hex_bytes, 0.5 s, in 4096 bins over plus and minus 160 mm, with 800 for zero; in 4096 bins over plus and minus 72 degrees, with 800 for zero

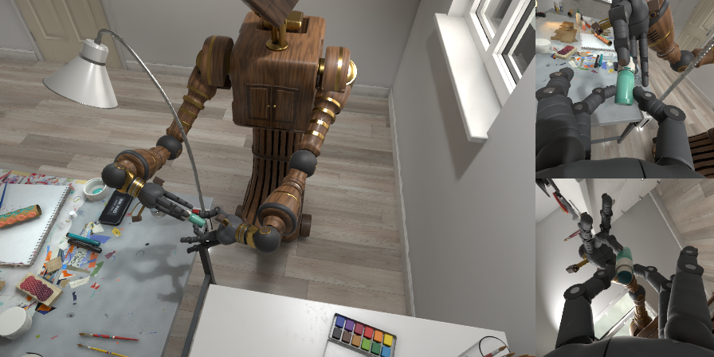R -248 920 647, 86 42 -28, -18 78 60, 20, tips 0 -20 144, 23 84 143, 0 18 146, -23 78 145. L -198 937 627, -88 24 41, 38 -17 91, 19, tips 0 19 144, 23 -77 145, 0 -18 146, -23 -88 141. Camera 1179, 1 76 65, 100 -1 0

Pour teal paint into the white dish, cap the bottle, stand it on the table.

800800800800800800F53800800800800800800800800800800800800800800800800800800F5F800800800800800800800800800800800800
